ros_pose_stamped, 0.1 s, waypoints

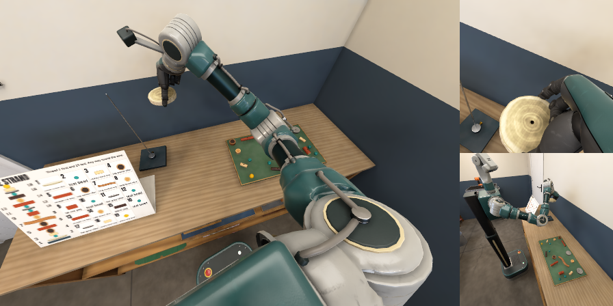R 631 -50 381, 4 37 -93, 99 -12 0, 58, tips 16 -3 124, 15 95 125, 6 45 63, -10 43 56, -22 42 50. Base. Head -28 55. Camera 119 -37 688, 51 -27 -82, -46 -89 0
pose: {position: {x: 0.6310, y: -0.0499, z: 0.3809}, orientation: {x: -0.733, y: -0.653, z: -0.143, w: 0.127}}
gripper: {position: 0.0584}
thumb: {thumb_x: 0.0156, thumb_y: -0.0032, thumb_z: 0.1243}
index: {index_x: 0.0152, index_y: 0.0954, index_z: 0.1252}
middle: {middle_x: 0.0060, middle_y: 0.0449, middle_z: 0.0628}
ring: {ring_x: -0.0100, ring_y: 0.0435, ring_z: 0.0557}
little: {little_x: -0.0219, little_y: 0.0418, little_z: 0.0504}
base: {forward: 0.0000, left: 0.0000, turn_left: 0.000}
head: {pan: -0.481, tilt: 0.955}

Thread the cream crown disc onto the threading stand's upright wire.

pose: {position: {x: 0.6505, y: -0.0081, z: 0.4167}, orientation: {x: -0.707, y: -0.681, z: -0.138, w: 0.133}}
gripper: {position: 0.0436}
thumb: {thumb_x: 0.0159, thumb_y: 0.0190, thumb_z: 0.1252}
index: {index_x: 0.0163, index_y: 0.0717, index_z: 0.1257}
middle: {middle_x: 0.0060, middle_y: 0.0450, middle_z: 0.0627}
ring: {ring_x: -0.0101, ring_y: 0.0429, ring_z: 0.0559}
little: {little_x: -0.0212, little_y: 0.0409, little_z: 0.0511}
base: {forward: 0.0002, left: 0.0005, turn_left: 0.000}
head: {pan: -0.480, tilt: 0.955}
